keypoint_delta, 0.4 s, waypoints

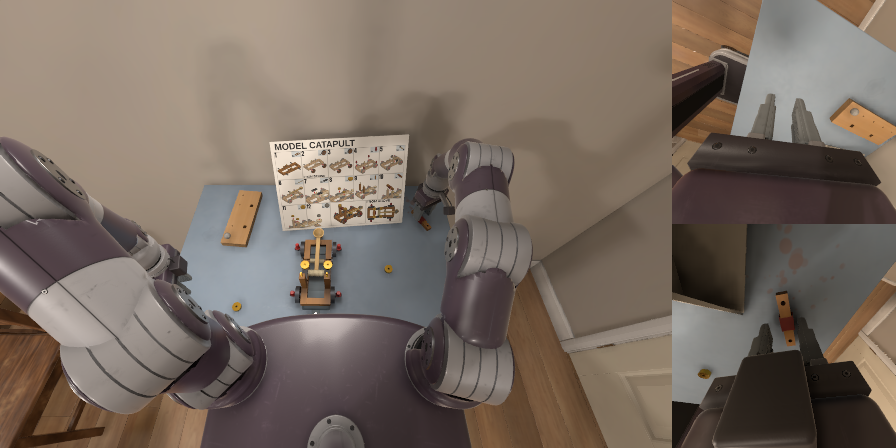R 297 763 531, 0 100 0, 87 0 49, 38. L -373 637 230, 1 100 0, -22 0 97, 26. Base. Head 0 57. Camera 808, 0 84 54, 100 0 0

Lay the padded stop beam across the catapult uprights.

R504530498504500502504498501 L500500500500500500500500500 B500500500
